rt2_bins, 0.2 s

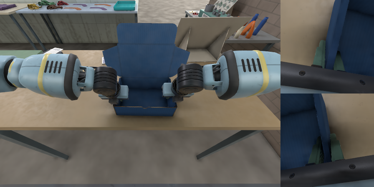R 538 -145 859, 43 1 -90, 0 -100 -1, 14. L 537 103 841, 40 -2 -92, -2 -100 1, 10. Base. Head 0 49. Camera 207 0 1256, 66 0 -75, 0 -100 0

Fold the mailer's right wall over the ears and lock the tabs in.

0 128 128 126 128 128 128 238 128 128 128 128 128 128 236 128 128 128 128 128
